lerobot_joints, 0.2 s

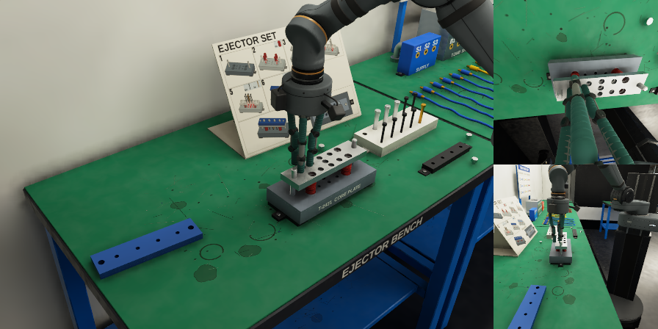R joints 35 -1 38 92 -16 60 -30, 522 -312 107, -1 1 -100, -35 -94 -1, 22. Torso joints 761. Base. Camera 790 575 722, -13 -82 -56, -99 16 0
{"j1.pos": 34.8, "j2.pos": -0.9, "j3.pos": 37.6, "j4.pos": 92.1, "j5.pos": -15.8, "j6.pos": 59.8, "j7.pos": -29.7, "grip.pos": 17, "t1.pos": 760.9, "forward.pos": 0.0, "left.pos": 0.0, "turn_left.pos": 0.0}

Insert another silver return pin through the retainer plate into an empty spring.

{"j1.pos": 35.4, "j2.pos": -0.8, "j3.pos": 36.1, "j4.pos": 91.9, "j5.pos": -16.5, "j6.pos": 61.7, "j7.pos": -31.0, "grip.pos": 17, "t1.pos": 761.0, "forward.pos": 0.1, "left.pos": 0.0, "turn_left.pos": 0.0}
